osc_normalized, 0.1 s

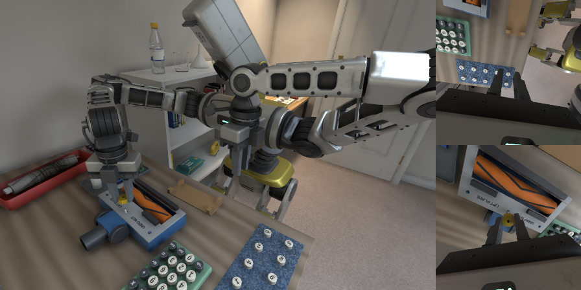R 436 -111 96, -1 0 -100, -64 77 1, 25. L 247 119 190, 0 0 -100, -100 2 0, 22. Base. Camera 635 340 483, -71 -53 -47, -61 79 3

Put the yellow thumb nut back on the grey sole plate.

[0.005, -0.002, -0.056, 0.000, 0.000, 0.000, 1.00, 0.000, 0.000, 0.000, 0.000, 0.000, 0.000, 0.60, 0.000, 0.000, 0.000]
